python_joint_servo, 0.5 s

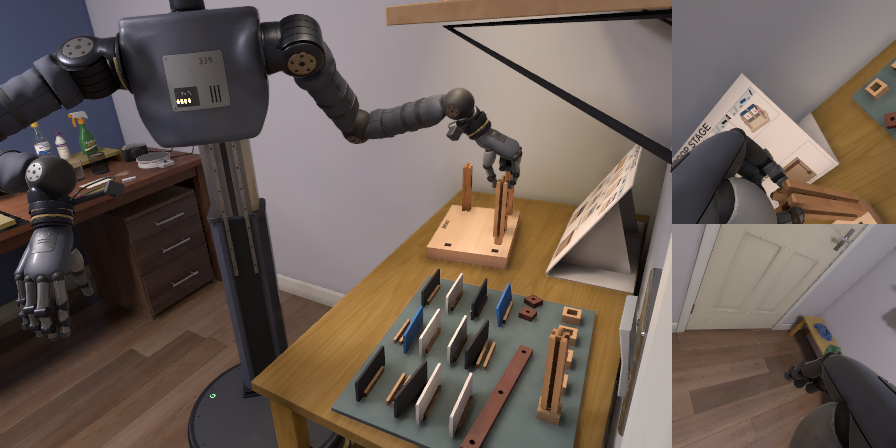R joints 55 58 -79 123 30 -71 73, 483 -208 253, 0 0 -100, 100 0 0, 96, tips 15 -12 123, 21 106 124, 4 106 125, -13 107 122, -28 104 102. L joints -39 23 66 113 30 -72 9, 153 677 242, -14 12 -98, -59 -80 -2, 8, tips 16 -30 124, 15 -62 125, 6 -45 63, -10 -43 56, -22 -42 51. Torso joints 852. Base. Camera 1176 178 664, -90 7 -42, 12 99 -9
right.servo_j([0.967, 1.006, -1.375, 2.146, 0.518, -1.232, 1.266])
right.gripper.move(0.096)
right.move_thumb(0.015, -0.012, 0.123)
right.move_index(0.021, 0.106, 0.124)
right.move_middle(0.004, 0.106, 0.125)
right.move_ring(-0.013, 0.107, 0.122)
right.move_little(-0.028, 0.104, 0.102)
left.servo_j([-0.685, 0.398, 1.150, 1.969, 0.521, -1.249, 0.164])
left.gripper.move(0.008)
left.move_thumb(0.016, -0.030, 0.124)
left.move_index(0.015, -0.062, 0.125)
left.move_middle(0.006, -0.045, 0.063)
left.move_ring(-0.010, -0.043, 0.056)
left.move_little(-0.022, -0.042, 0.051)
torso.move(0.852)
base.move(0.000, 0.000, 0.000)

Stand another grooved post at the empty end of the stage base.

right.servo_j([0.967, 1.007, -1.375, 2.146, 0.517, -1.232, 1.267])
left.servo_j([-0.701, 0.326, 1.150, 1.930, 0.476, -1.163, 0.141])
left.gripper.move(0.000)
left.move_thumb(0.017, -0.049, 0.118)
left.move_index(0.019, -0.043, 0.119)
left.move_middle(0.006, -0.044, 0.064)
left.move_little(-0.021, -0.042, 0.051)
